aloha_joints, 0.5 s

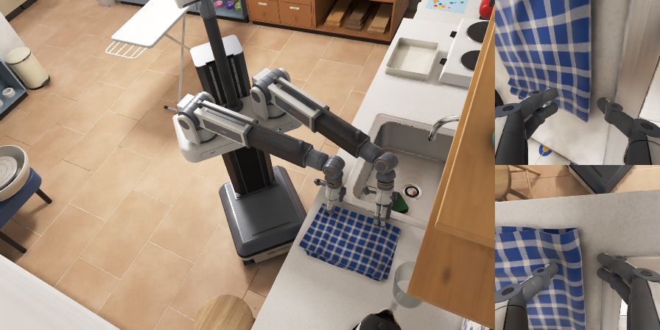R joints -39 89 228 -2 -87 -95, 566 241 941, 5 0 -100, -70 71 -4, 54, tips 0 -36 145, 12 35 146, -12 35 147. L joints 24 87 184 21 -68 -78, 707 380 952, 44 -17 -88, -56 72 -41, 54, tips 0 36 145, 12 -35 146, -12 -35 147. Torso joints 689. Camera 1329 -107 2336, -62 4 -78, 28 94 -17
[0.428, 1.522, 0.184, 0.368, -1.190, -1.364, 0.43, 0.000, 0.036, 0.145, 0.012, -0.035, 0.146, -0.012, -0.035, 0.147, -0.686, 1.551, 0.228, -0.037, -1.510, -1.661, 0.43, 0.000, -0.036, 0.145, 0.012, 0.035, 0.146, -0.012, 0.035, 0.147, 0.689]

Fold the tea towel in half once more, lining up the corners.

[0.425, 1.579, 0.183, 0.360, -1.242, -1.340, 0.43, 0.000, 0.036, 0.145, 0.012, -0.036, 0.146, -0.012, -0.036, 0.146, -0.643, 1.623, 0.220, -0.014, -1.559, -1.749, 0.43, 0.000, -0.035, 0.145, 0.012, 0.036, 0.146, -0.012, 0.035, 0.147, 0.689]
